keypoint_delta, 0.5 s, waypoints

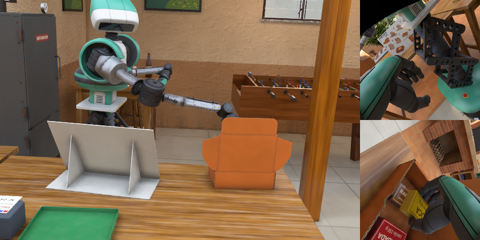R 302 582 1582, -5 92 -38, 100 7 3, 43, tips 16 16 125, 21 74 126, 4 75 125, -12 74 121, -28 70 109. L -134 493 2308, -11 96 -24, 37 27 89, 38, tips 15 -21 124, 21 -73 126, 4 -74 125, -13 -74 122, -27 -76 110. Base. Camera 1461, 1 26 97, 100 -4 0

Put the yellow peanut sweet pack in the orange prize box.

R500550500515501500486499499t500503500i500498500m500499500r500500500l500500500 L500500500501501504498499496t500500500i500501500l500500500 B500500500
